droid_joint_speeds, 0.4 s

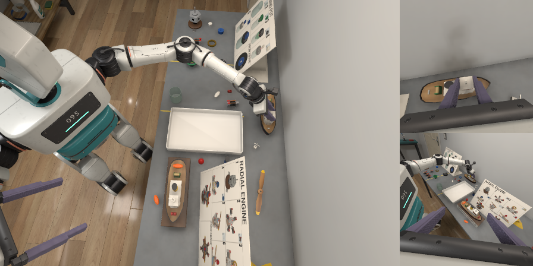R joints 89 49 -29 98 -62 101 -11, 410 -167 433, 19 73 -65, 97 -24 2, 128. L joints 86 56 -90 54 -112 54 38, 669 598 82, 51 32 -80, 52 -85 -1, 39. Torso joints 284. Base. Camera 696 -9 1004, -24 32 -92, 79 61 1

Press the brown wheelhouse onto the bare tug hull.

[0.00, 0.00, 0.00, 0.00, 0.00, 0.00, 0.00, 0.00, -0.05, -0.01, 0.00, -0.02, 0.00, -0.05, 0.01, 1.00, 0.000, 0.000, 0.000, 0.000]
